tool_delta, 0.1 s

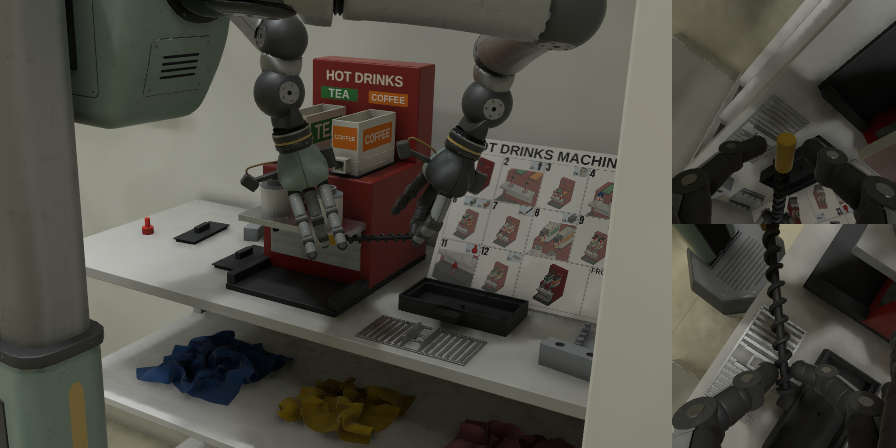R 137 407 1243, -41 91 3, -9 -8 99, 9, tips 0 -14 144, 23 86 142, 0 13 146, -23 86 142. L -17 404 1224, 28 96 3, -12 0 99, 27, tips 0 23 145, 23 -103 129, 0 -21 146, -23 -103 129. Base. Camera 576, 0 30 95, 100 -2 0

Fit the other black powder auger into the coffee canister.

R500500500500500500491t500529482i500500500m500456468r500500500 L500500501500500500499t500499500i500500500m500500500r500500500 B500500500
